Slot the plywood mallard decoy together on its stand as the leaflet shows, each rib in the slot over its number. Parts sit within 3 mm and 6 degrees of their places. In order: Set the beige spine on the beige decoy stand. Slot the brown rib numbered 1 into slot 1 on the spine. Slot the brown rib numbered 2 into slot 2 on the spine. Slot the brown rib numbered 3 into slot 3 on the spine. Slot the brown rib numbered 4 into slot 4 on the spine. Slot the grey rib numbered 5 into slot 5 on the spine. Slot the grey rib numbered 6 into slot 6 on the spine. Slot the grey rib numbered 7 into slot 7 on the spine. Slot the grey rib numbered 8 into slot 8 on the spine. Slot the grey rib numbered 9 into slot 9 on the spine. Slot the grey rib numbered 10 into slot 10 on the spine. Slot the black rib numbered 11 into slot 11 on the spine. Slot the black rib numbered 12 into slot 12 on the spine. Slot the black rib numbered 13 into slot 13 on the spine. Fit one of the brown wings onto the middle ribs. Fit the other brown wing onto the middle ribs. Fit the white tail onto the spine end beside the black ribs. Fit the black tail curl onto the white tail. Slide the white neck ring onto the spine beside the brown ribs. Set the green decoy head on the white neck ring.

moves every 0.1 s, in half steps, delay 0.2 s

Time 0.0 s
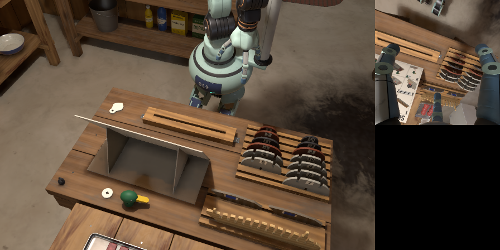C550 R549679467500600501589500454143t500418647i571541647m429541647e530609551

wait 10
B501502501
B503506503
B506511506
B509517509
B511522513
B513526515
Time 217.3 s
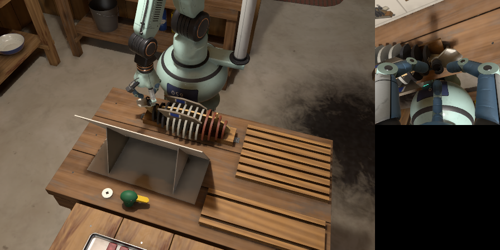C550 R466723467501600498459502591038t500473632i523513633m477513632e492588504

R475428434501506498500t500499500
R469422419502508501500m500501500
R467424410502506501500
R465426406500506500500
R464430404500508500500
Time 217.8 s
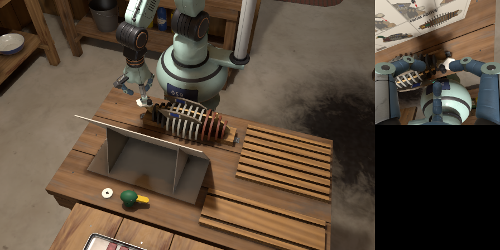C550 R460704451500600499462501593047t500469633i527515633m473515633e496586508

R464436401500510500500
R461444397500508500500
R462450393500508500500
R459458389500508500500
R458470388499506502500
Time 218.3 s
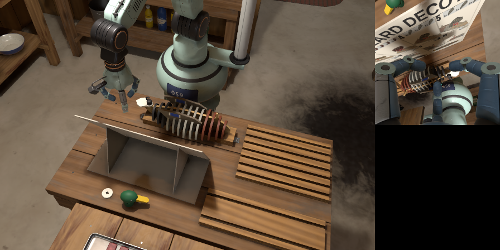C550 R450686424500600500469500595047t500469633i527515633m473516633e490590496

R457488385
R459508386497502501500
R462536395
R466562407
R474590426
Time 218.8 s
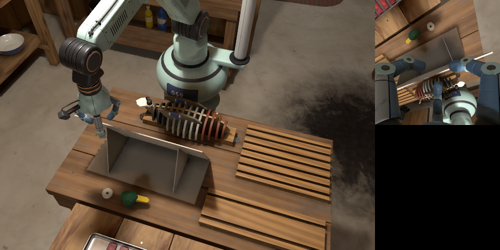C550 R440682394500600500473500596047t500469633i527515633m473516633e479605473

R482610446
R488620466
R493624481
R499628494
R502630501500500500500
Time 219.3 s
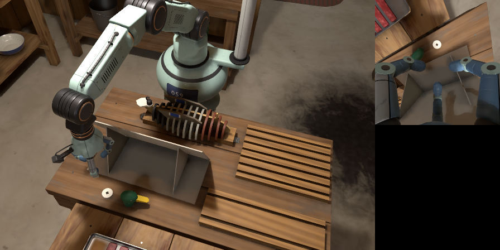C550 R434708379500600500474500596047t500469633i527515633m473516633e472626456

R504622505
R505610508
R503584507
R500556504
R499528502
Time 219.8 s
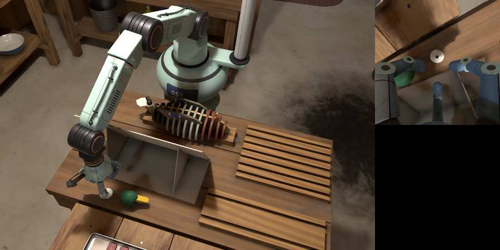C550 R435740379501600501474499596047t500469633i527515633m473516633e469638450

hold
hold
hold
R501514498
R502528497500502500500
R502536497
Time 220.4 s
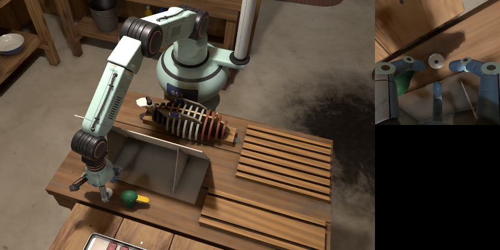C550 R435745379500600500474500596047t500469633i527515633m473516633e468641448

R499538497
R498534499
R500524500
R500514500
R500508500
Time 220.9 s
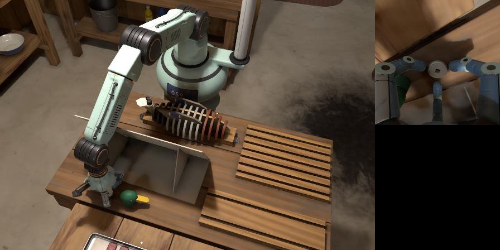C550 R435754379500600500474500597047t500469633i527515633m473516633e467647446

hold
Rt500504500i496498500m504497500
hold
Ri496498500m504497500
Rt500506500i496498500m504498500
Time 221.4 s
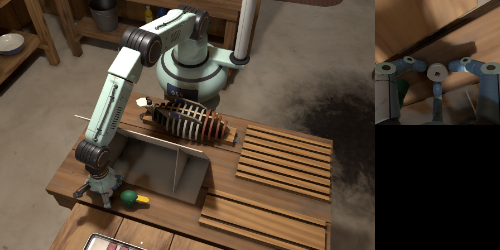C550 R435755379500600500474500597043t500471633i525514632m475515632e467648446

Ri496498500m504498500
Rt500501500i499499500m501499500
Rt500501498i496497497m504497497
Rt500505496i491494494m509495494
Rt500509495i487493492m513493492
Rt500508496i488494494m512494494
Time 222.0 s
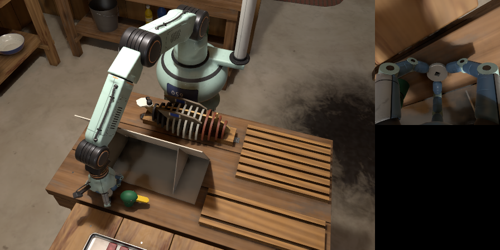C550 R435755379500600500474500597035t500474632i522513632m478512632e467648446

Rm511494495
R500498500
R500484500m511494494
R501468498
R512448493
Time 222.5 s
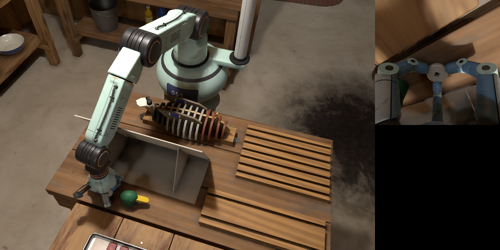C550 R435756379500600500474500597033t500475631i521512631m479511631e467648446

R523434486
R534414477
R542402472
R546392472500500500500
R548388476
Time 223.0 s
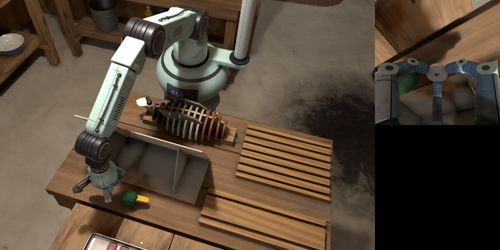C550 R440740376500600500474500597033t500475631i521512631m479511631e471640448

R547386482500490500500
R546386491501478498500
R544386502501464498500
R548388514500452500500
R553396532502444501500
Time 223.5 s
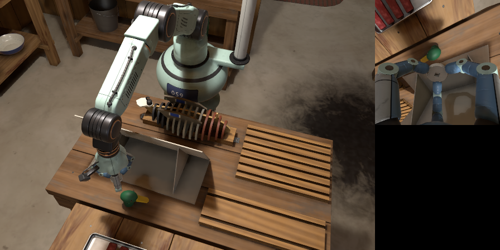C550 R452710371500600500467500594033t500475631i521512631m479511631e479628451

R559408549503440499500
R567428566503440499500
R570452580501446498500
R576476589501458498500
R580498594503470499500
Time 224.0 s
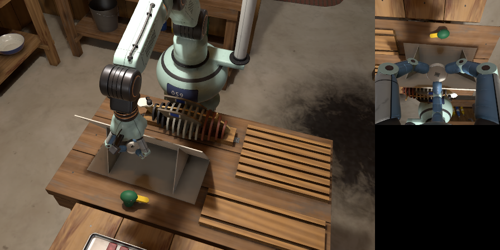C550 R467684381500600500425500566033t500475631i521512631m479511631e489609465

R580518594503484499500
R578530590
R580540587
R579546584501500498500
R577552580
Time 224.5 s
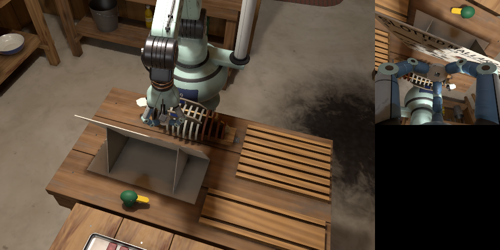C550 R489684406500600500411500546033t500475631i521512631m479511631e499593487

R578556576
R579558574
R578562571
R577566568
R575568564
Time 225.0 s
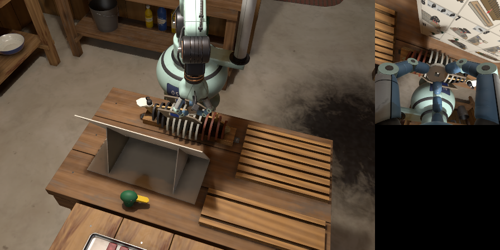C550 R510698428499600500411500546033t500475631i521512631m479511631e505588500

R572566558
R563562550
R542546531
R523532517
R510516506
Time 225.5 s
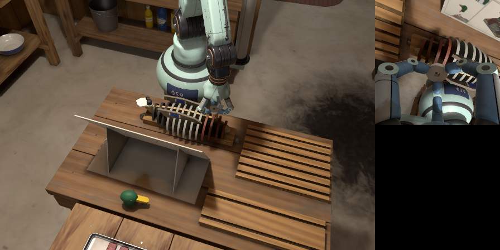C550 R529716445499600500411499546033t500475631i521512631m479511631e510588499

hold
hold
hold
R497504501
R496508502499498497500
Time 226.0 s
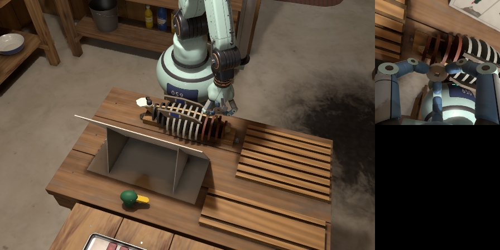C550 R533720447500600500411500546033t500475631i521512631m479511631e512589496

R498510503
R499510502500500500500
R500512500
R501514498
R500520500
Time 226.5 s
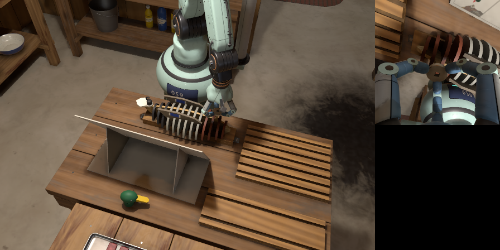C550 R532722447501600500411501545033t500475631i521512631m479511631e512590495

R500524500
R500526500
R499526502
R500516500
R500506500
